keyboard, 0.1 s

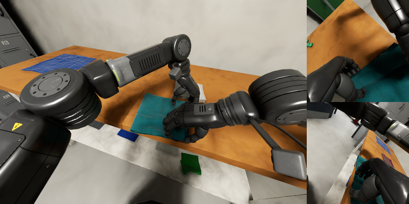R 86 284 154, -13 99 4, -94 -14 30, 40, tips 15 20 125, 21 74 125, 4 75 125, -12 75 121, -27 77 109. L 130 311 315, -19 98 5, -96 -19 22, 45, tips 15 -17 124, 21 -77 125, 4 -77 125, -13 -77 121, -27 -79 109. Head -10 30. Camera 1212, 3 69 73, 100 -4 0

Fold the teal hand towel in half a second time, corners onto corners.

R> a4 f3 q1
